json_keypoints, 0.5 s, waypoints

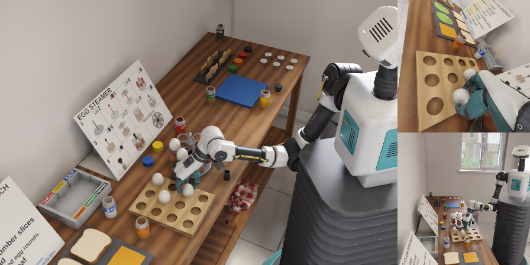R 513 -229 43, 0 0 -100, 99 17 0, 21, tips 15 22 124, 15 72 125, 6 44 67, -10 40 59, -21 39 54. Base. Camera 684 818 1268, -15 -73 -67, -98 21 -1
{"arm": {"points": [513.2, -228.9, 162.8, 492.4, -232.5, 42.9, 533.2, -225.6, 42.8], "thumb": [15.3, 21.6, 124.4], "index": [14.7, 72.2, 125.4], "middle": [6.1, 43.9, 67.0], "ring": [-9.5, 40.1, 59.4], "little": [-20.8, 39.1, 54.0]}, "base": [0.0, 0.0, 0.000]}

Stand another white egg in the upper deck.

{"arm": {"points": [512.0, -238.8, 222.0, 498.5, -240.9, 102.0, 524.7, -236.7, 102.0], "thumb": [16.2, 35.2, 121.9], "index": [16.5, 57.3, 122.3], "middle": [6.1, 44.9, 62.5], "ring": [-10.5, 41.7, 56.7], "little": [-20.8, 40.1, 52.0]}, "base": [0.0, -0.1, 0.000]}
